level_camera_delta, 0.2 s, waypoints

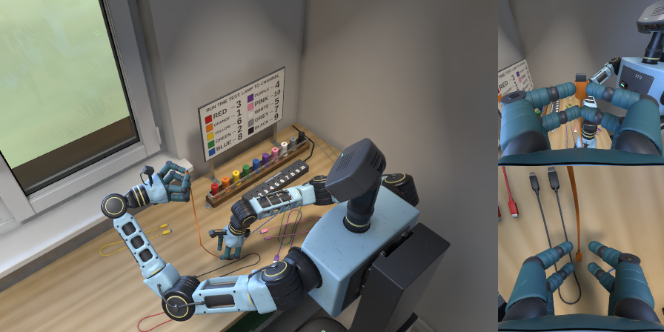R -101 1240 829, -31 95 -2, -26 -6 96, 21, tips 19 -19 131, 19 18 131, -19 18 131, -19 -18 131. L -173 832 806, 88 0 48, 48 0 -88, 10, tips 19 13 108, 19 -13 108, -19 -6 109, -19 6 109. Base. Camera 1294, -1 70 71, 100 2 0

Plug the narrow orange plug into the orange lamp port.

R481514490510505498501t500500500i500501500m500501500r500499500 L500500500500500500490t500498499i500503498m500505497r500495497 B500500500
